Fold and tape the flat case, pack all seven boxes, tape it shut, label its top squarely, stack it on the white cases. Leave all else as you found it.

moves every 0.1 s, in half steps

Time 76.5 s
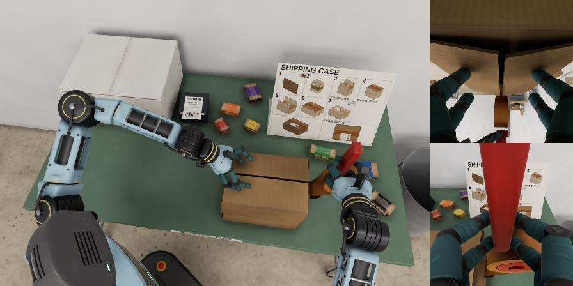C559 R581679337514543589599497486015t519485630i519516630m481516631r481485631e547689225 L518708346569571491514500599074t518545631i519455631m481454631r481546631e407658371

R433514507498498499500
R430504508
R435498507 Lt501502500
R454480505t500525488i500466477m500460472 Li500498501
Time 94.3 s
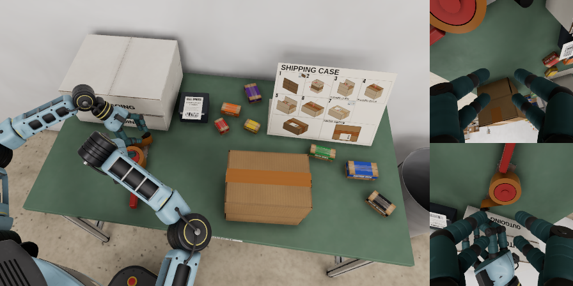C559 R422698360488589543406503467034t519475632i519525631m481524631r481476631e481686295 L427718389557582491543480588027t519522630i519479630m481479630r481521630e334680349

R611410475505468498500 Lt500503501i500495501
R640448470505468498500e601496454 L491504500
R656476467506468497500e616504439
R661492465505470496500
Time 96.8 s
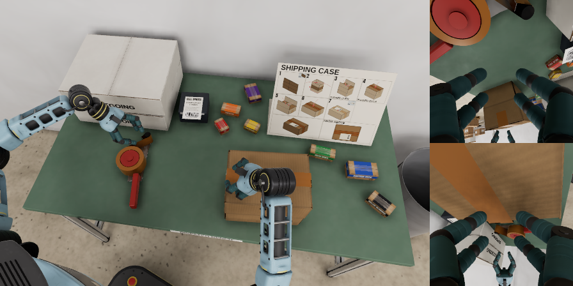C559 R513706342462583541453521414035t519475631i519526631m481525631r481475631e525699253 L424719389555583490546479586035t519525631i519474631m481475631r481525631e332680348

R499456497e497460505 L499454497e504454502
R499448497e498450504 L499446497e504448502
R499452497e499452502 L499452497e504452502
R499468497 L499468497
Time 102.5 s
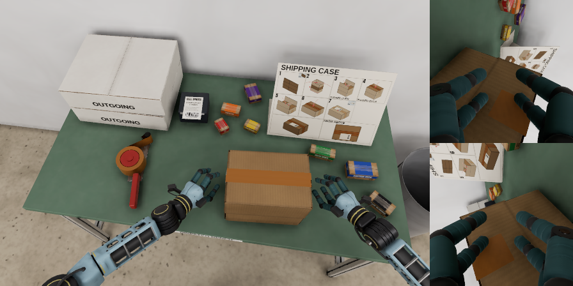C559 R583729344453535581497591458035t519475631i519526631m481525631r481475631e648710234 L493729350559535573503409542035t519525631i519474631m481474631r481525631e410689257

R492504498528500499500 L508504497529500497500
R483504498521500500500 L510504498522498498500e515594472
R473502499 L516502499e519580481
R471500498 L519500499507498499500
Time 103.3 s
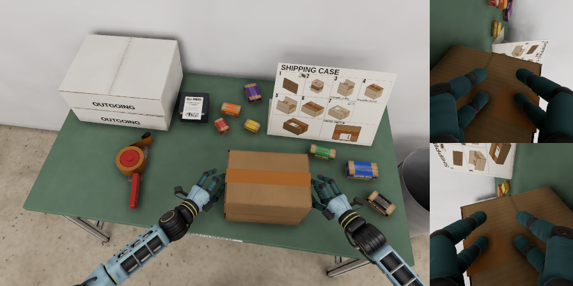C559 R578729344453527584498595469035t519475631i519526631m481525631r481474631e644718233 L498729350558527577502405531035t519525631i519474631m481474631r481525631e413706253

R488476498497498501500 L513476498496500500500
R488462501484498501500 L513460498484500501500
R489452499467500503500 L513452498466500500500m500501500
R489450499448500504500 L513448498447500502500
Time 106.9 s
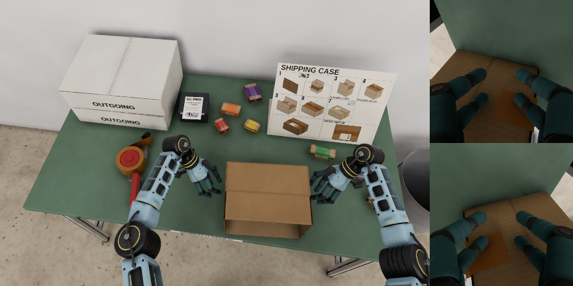C559 R581742343446581477494469405035t519474631i519526631m481525631r481474631e616700278 L494742349551581470507531595035t519525631i519474631m481475631r481525631e447695290

R502500496528500499500 L496500498529500497500
R504500497558502497500 L495500497556500496500
R504498493582502496500 L495498493582500494500
R501496489593500495500 L498494490594500493500
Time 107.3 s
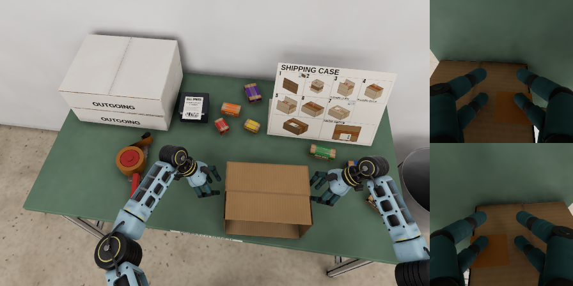C559 R582743343448585503492499400035t519474631i519526631m481525631r481474631e626705270 L494743349552585496507501600035t519525631i519474631m481474631r481525631e435697284

R499496488598500495500 L500494491599500491500
R497496492600498494500 L501496494599500491500
R499496493602498495500 L501498494599500491500
R498496495602498495500 L502496492601502492500
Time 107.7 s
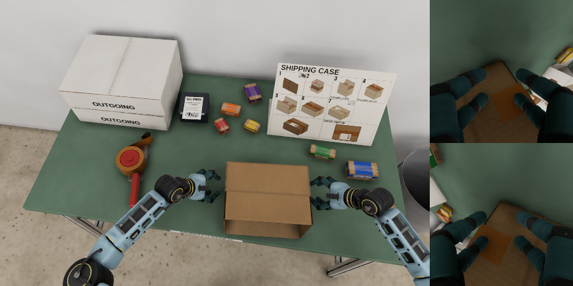C559 R582743344451573548494552415035t519474631i519526631m481525631r481474631e640711251 L493743351554573541505448585035t519525631i519474631m481474631r481525631e419699268

R497496492602498495500 L502496492601502492500
R495496493600498494500 L505494491599504491500
R491496491590498496500 L513496489589506490500
R487498491577498495500 L518496487576506493500
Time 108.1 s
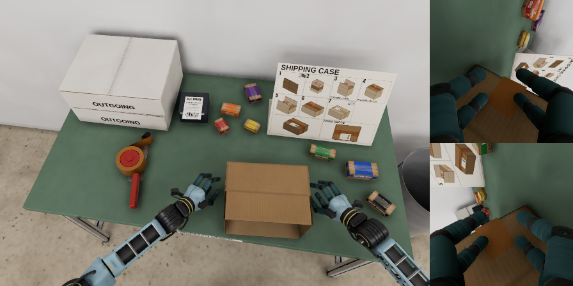C559 R582741344453541579497588453035t519474631i519526631m481525631r481474631e645715235 L494741351557541571504412548035t519525631i519474631m481474631r481525631e413703256

R481498492554498497500 L520500488553504494500
R478500495 L519500490
R478500500 L519500494
R478500500 L520500497
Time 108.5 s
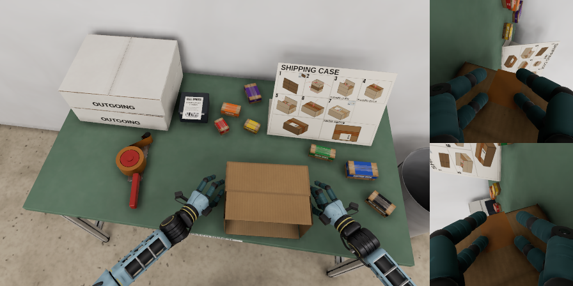C559 R578741344453527584498595469035t519474631i519526631m481525631r481474631e641722231 L497741350559527576502405532035t519525631i519474631m481474631r481525631e416714250

R484498501 L517498498
R488494498 L513496498
R488484498497500501500 L514484496497500501500
R488470498492500503500 L513470498493500501500
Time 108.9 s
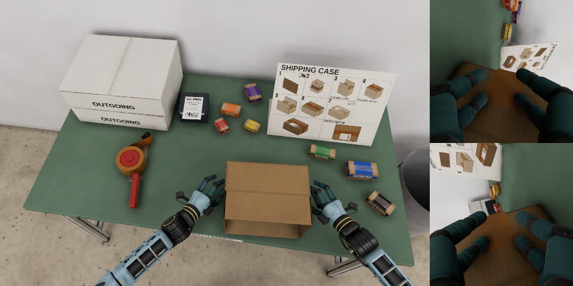C559 R578740344454528584499595468035t519474631i519526631m481526631r481475631e640723230 L498740350558527577502405532035t519525631i519474631m481474631r481525631e416715250

R488460501475500505500 L513460498476502503500
R488458501453500507500 L513460498453502503500m500501500
R488464501433498507500 L510468498432502505500
R487474500421498508500 L509478496420502505500
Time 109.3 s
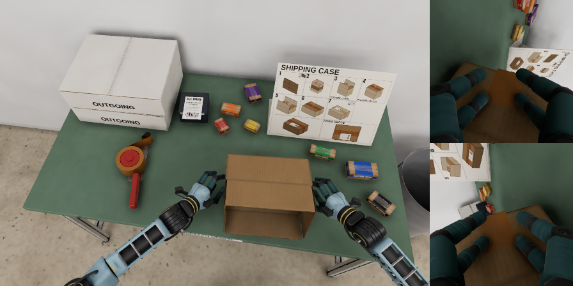C559 R578735345453547575496583445035t519474631i519526631m481526631r481475631e643718236 L498735351557547568503416555035t519525631i519474631m481475631r481526631e414704257

R488484498415498507500 L510486494414502504500
R490492497415498507500m500498501 L511494492412504503500m500500501
R488502496412498508500 L513502493411504505500r500499500
R490512497412500508500r500499500 L513512493411504505500
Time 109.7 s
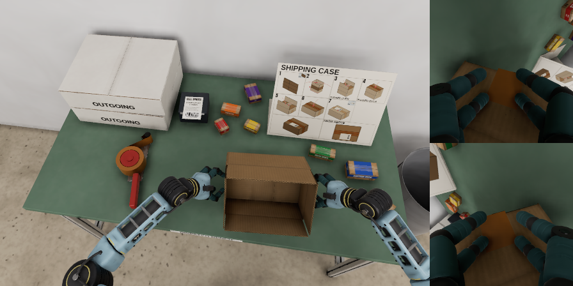C559 R578736344451575545494549413035t519474631i519526631m481526631r481474631e639713251 L498736350555574538505452587035t519525631i519474631m481475631r481527631e418699267

R490522497412500508500 L513522493412504503500
R490530497412500508500 L513530493412502503500m500499501r500498500
R488540498412500508500 L512540495414502504500
R488548498413500506500 L514548496414502504500m500498501r500497500
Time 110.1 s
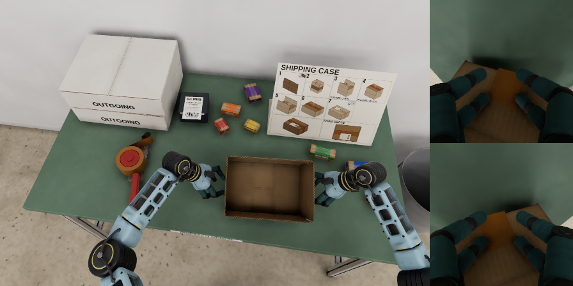C559 R578742344448585504494501400035t519474631i519526631m481525631r481474631e628709266 L498742349553585498506498600035t519525631i519474631m481476631r481527631e431699280

R488548498425502505500r500501500 L514548496426502504500
R488546496444502504500 L513546493442502503500
R488538493465502502500 L514538491465500502500m500498500
R488532493 L513532489r500497499
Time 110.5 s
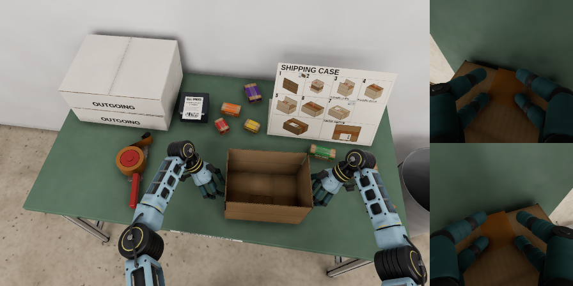C559 R578750343446581478494471405035t519474631i519526631m481526631r481474631e614704277 L498750349551581472506529595035t519525631i519474631m481475631r481526631e449699290

R489522494 L514522491m500497500
R490516497m500498500 L510516494498502499500
R499510497500502500500 L502510496r500497500
R513504498 L490502497m500498501r500497500
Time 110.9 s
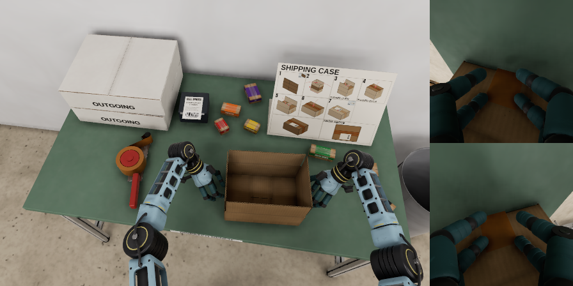C559 R578752343446581477494469405035t519474631i519526631m481526631r481474631e612703278 L498752349552581471506531595035t519525631i519474631m481474631r481525631e451699290

R525490495503502499500 L477488497503502499500
R539466495507502499500m500499500 L462466498506500501500m500500501
R547436493514502499500m500501500 L454434498513500500500m500502499r500501500
R549410492519500499500 L449410498519500499500m500502499r500502500
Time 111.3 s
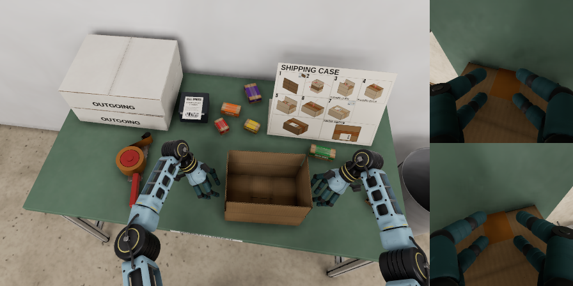C559 R584746343446582482493474404035t519474631i519526631m481524631r481475631e617703276 L492746349551582474507526596035t519525631i519474631m481474631r481523631e446698289

R540388492521500500500 L458386498522500498500
R526370493523500499500e542476484 L472372497523500499500
R514362494523500499500 L486362497523500499500
R509358496523500499500 L492358498523500499500
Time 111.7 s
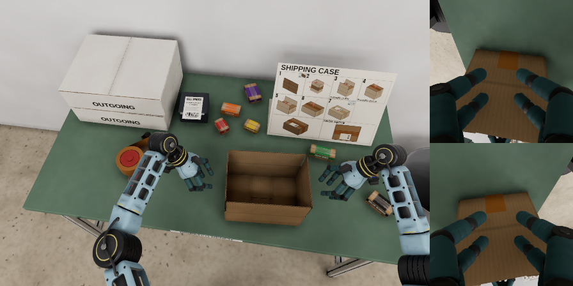C559 R588726342447584493493487401035t519474631i519526631m481525631r481475631e626700273 L487726349552584485506513599035t519525631i519474631m481475631r481525631e436692285

R506356497523498499500e523446499 L495356497524500497500
R505356496523498499500e521440500 L495356497524502497500
R503386495518498500500e514446503 L496386495519502499500
R503430495511500501500e507466504 L497430496
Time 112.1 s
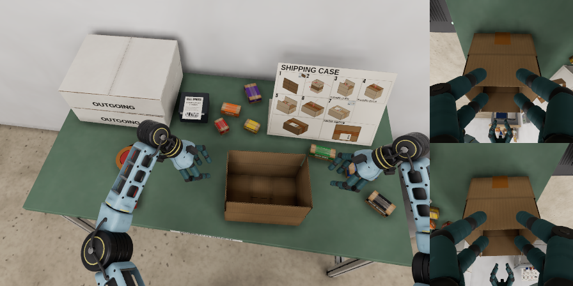C559 R589705342448585503493499400035t519474631i519526631m481525631r481475631e630691272 L487705349552585496507501600035t519525631i519474631m481475631r481525631e432684284

hold
L501490498501500498500
hold
hold
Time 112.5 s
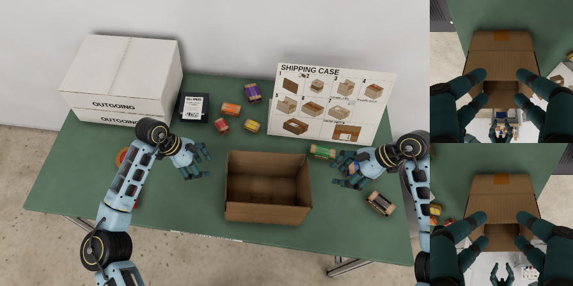C559 R589703342447585504493500400035t519474631i519526631m481525631r481475631e630689272 L487703350553585496507500600035t519525631i519474631m481475631r481525631e432683284

B501501499
B504505494
B509512486
L497502501 B514520478
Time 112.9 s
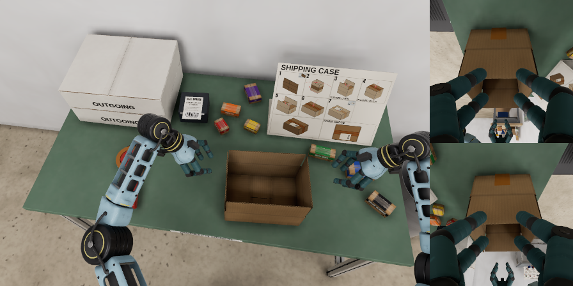C559 R591703343447585505490500400035t519474631i519526631m481525631r481475631e629689272 L488702353553585495510500600035t519525631i519474631m481475631r481525631e431683288

B520527470
B526533462
B530538455
B534543449
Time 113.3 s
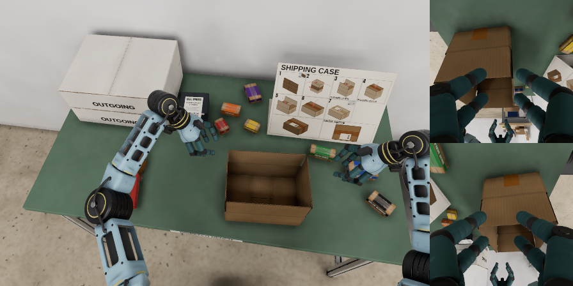C559 R593703348448585512478500402035t519474631i519526631m481525631r481475631e623689272 L492703371552585488522500598035t519525631i519474631m481475631r481525631e429683311

B537547444
B540550441
B542552439
B543553438
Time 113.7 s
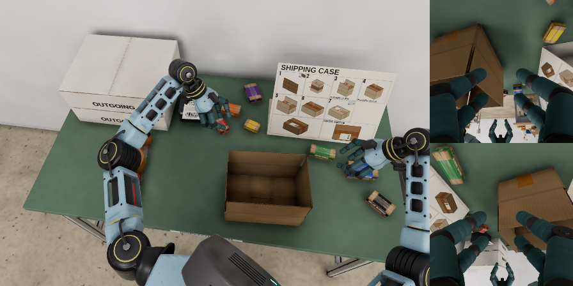C559 R597703354451585521460500408035t519474631i519526631m481525631r481475631e614689274 L503703395549585479540500592035t519525631i519474631m481475631r481525631e429683347

B542553438
B541552439
B540550441
B538546445
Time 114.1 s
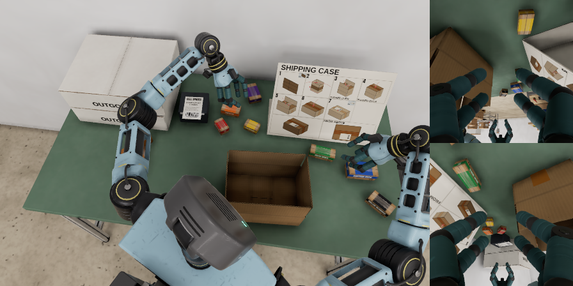C559 R603703360456585529444500417035t519474631i519526631m481525631r481475631e605689278 L518703417544585470556500583035t519525631i519474631m481475631r481525631e437683384

B534542450
B529538456
B524532463
B520526470
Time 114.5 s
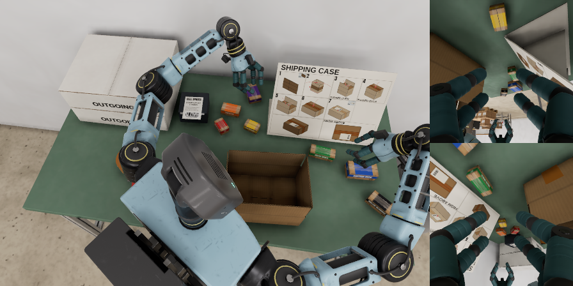C559 R608703363460585535434500425035t519474631i519526631m481525631r481475631e599689281 L530703431540585465566500575035t519525631i519474631m481475631r481525631e447683409

B514519478
B508511487
B503504495
hold
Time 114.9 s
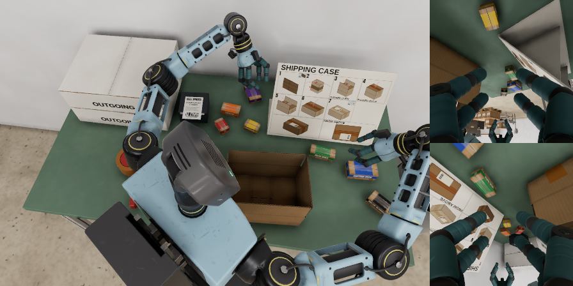C559 R609703363461585536431500427035t519474631i519526631m481525631r481475631e597689283 L534703434539585464569500573035t519525631i519474631m481475631r481525631e451683418

hold
hold
hold
hold
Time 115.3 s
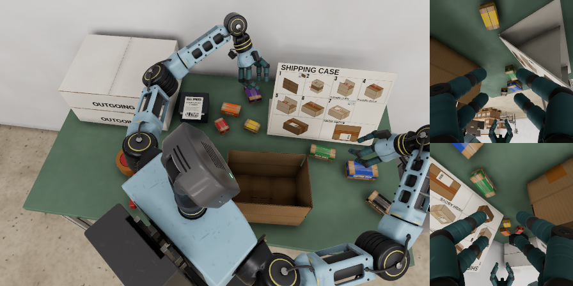C559 R609703363461585536432500427035t519474631i519526631m481525631r481475631e597689283 L534703434539585464569500573035t519525631i519474631m481475631r481525631e451683417

hold
hold
L498510495514526494500t500508500i500493500m500492500r500508500
L498522490529550488500t500513500i500488500m500487500r500513500
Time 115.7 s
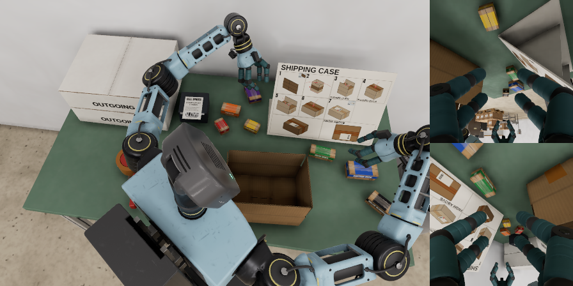C559 R609703363461585536432500427035t519474631i519526631m481525631r481475631e597689283 L534704433538585464573496568041t519529631i519472631m481472631r481528631e451683417

L499532488541570483500
L500536487543580482500
L499536486542584484500t500502500
L499536486541584486500
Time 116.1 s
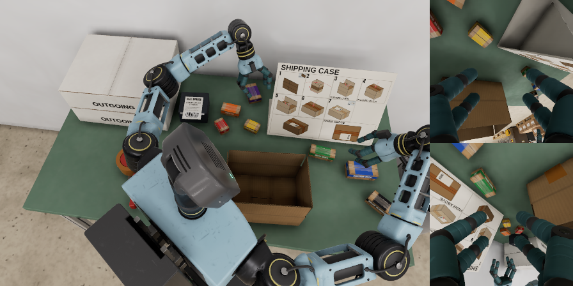C559 R609703363461585536432500427035t519474631i519526631m481525631r481475631e597689283 L534710432532590470593476527059t519538631i519463631m481462631r481537631e451685417

L499536486541586486500
L499536486541586487500
L499536486538588488500
L499536486536588492500
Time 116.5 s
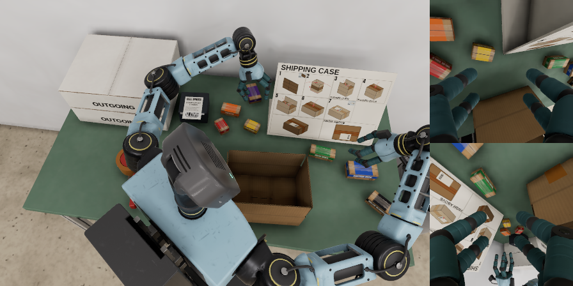C559 R609703363461585536432500427035t519474631i519526631m481525631r481475631e597689283 L534716430525594477592469475059t519538631i519463631m481462631r481538631e451686417

L499536486533590493500
L500536487532590494500
L499536488530590495500
L498536487529590497500
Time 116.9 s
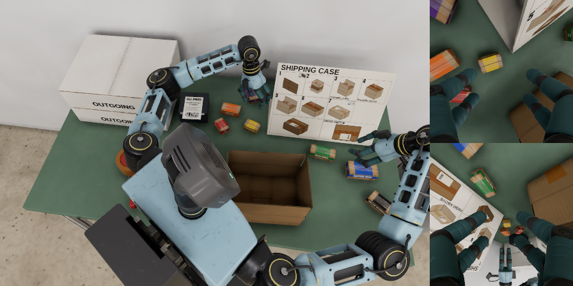C559 R609703363461585536432500427035t519474631i519526631m481525631r481475631e597689283 L534722428518597483566476429059t519538631i519463631m481462631r481538631e453688417

L499536486528592499500
L499538486527592501500
L499536486524592501500
L499536486520594504500
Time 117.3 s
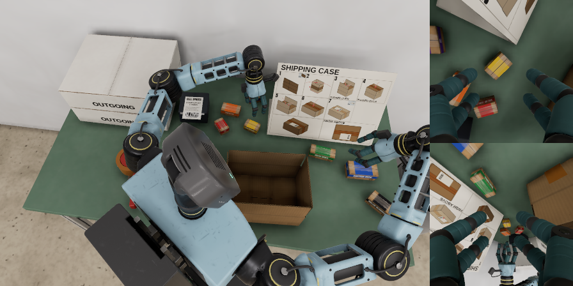C559 R609703363461585536432500427035t519474631i519526631m481525631r481475631e597689283 L534728426510599490521488403059t519538631i519463631m481462631r481538631e454689417

L500536487520594506500
L500538487519594508500
L499536488516594508500
L498534487513588509500
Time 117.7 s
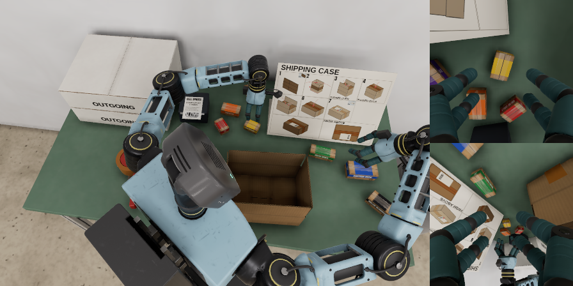C559 R609703363461585536432500427035t519474631i519526631m481525631r481475631e597689283 L534734424503600497469498405059t519538631i519463631m481462631r481538631e457690416

L498524490510564507500
hold
hold
hold
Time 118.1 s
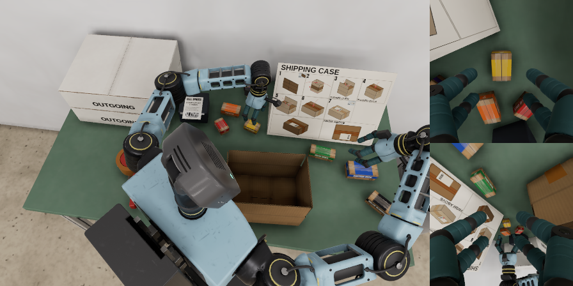C559 R609703363461585536432500427035t519474631i519526631m481525631r481475631e597689283 L534737424500600500449500414059t519538631i519463631m481462631r481538631e458690416

hold
hold
L496530500
L496560500501498498500
L496578500501496498500
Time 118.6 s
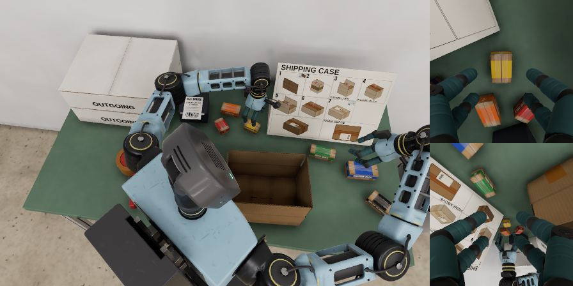C559 R609703363461585536432500427035t519474631i519526631m481525631r481475631e597689283 L534741424500600500449500414059t519538631i519463631m481462631r481538631e458691416

L496578500
L496568500
L496558498
L498548499
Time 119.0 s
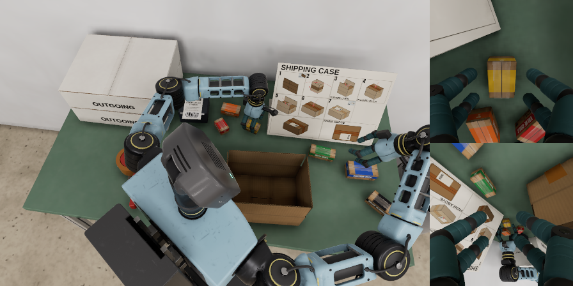C559 R609703363461585536432500427035t519474631i519526631m481525631r481475631e597689283 L534753424500600500451500413059t519538631i519463631m481462631r481538631e457696415

L498542499
L498528499
hold
hold
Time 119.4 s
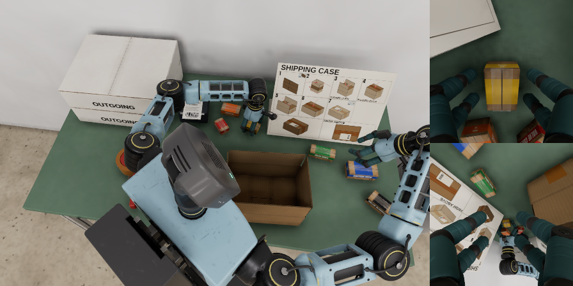C559 R609703363461585536432500427035t519474631i519526631m481525631r481475631e597689283 L534758424500600500451500413059t519538631i519463631m481462631r481538631e457698414

hold
hold
Lt500488500i500512500m500512500r500488500
hold
Lt500488500i500512500m500512500r500488500
